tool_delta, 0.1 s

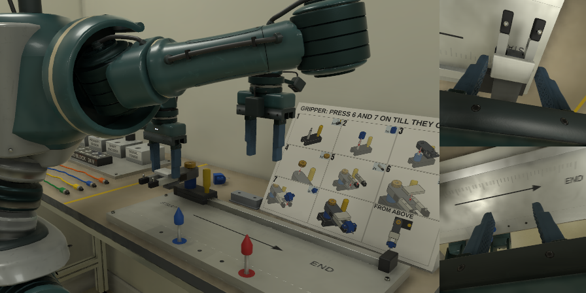R 89 207 813, -1 100 -1, 73 0 -68, 55. L -134 297 986, 0 100 0, -72 0 70, 67. Base. Camera 388, 0 23 97, 100 0 0

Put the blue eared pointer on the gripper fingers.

R500500500 L500500490500500501507 B500500500
